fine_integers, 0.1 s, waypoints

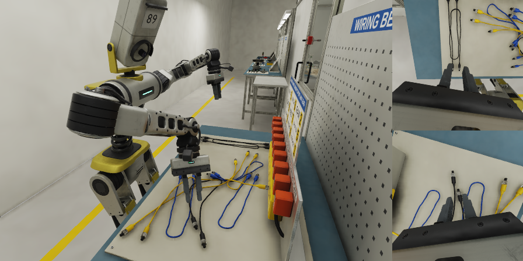R 392 -264 98, 23 -36 -91, -85 -52 -1, 24. L 331 340 261, 19 -4 -98, -21 -98 0, 24. Base. Camera 553 -764 530, -27 88 -38, 95 30 0
39205,-26448,9818,25130,-14127,5652,2368,33087,33956,26137,30876,-3353,3004,2434,0,0,0

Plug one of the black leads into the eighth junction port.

37705,-24200,7818,25232,-13873,5631,2368,33096,33992,26098,30864,-3286,3051,2434,49,9,2
